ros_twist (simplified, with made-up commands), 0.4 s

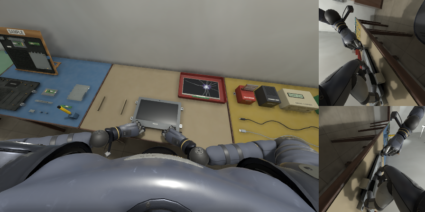R 283 -56 34, 71 -5 -70, 8 100 0, 21, tips 17 21 107, 17 70 108, 6 45 63, -10 43 56, -22 42 51. L 300 153 35, 71 -6 -71, 8 100 0, 21, tips 17 -22 107, 17 -70 108, 6 -45 63, -10 -42 56, -22 -42 51. Base. Head 5 62. Camera 114 5 649, 47 4 -88, 9 -100 0

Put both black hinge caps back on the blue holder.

right_twist: {linear: {x: -0.007, y: 0.002, z: 0.002}, angular: {x: 0.00, y: 0.00, z: -0.07}}
right_gripper: {position: 0.005}
right_thumb: {thumb_x: 0.000, thumb_y: 0.000, thumb_z: 0.000}
right_index: {index_x: 0.000, index_y: 0.000, index_z: 0.000}
right_middle: {middle_x: 0.000, middle_y: 0.000, middle_z: 0.000}
right_ring: {ring_x: 0.000, ring_y: 0.000, ring_z: 0.000}
right_little: {little_x: 0.000, little_y: 0.000, little_z: 0.000}
left_twist: {linear: {x: 0.000, y: -0.002, z: 0.004}, angular: {x: -0.01, y: -0.17, z: -0.02}}
left_gripper: {position: 0.006}
left_thumb: {thumb_x: 0.000, thumb_y: 0.000, thumb_z: 0.000}
left_index: {index_x: 0.000, index_y: 0.000, index_z: 0.000}
left_middle: {middle_x: 0.000, middle_y: 0.000, middle_z: 0.000}
left_ring: {ring_x: 0.000, ring_y: 0.000, ring_z: 0.000}
left_little: {little_x: 0.000, little_y: 0.000, little_z: 0.000}
cmd_vel: {linear: {x: 0.000, y: 0.000}, angular: {z: 0.000}}
head: {pan: 0.00, tilt: 0.00}
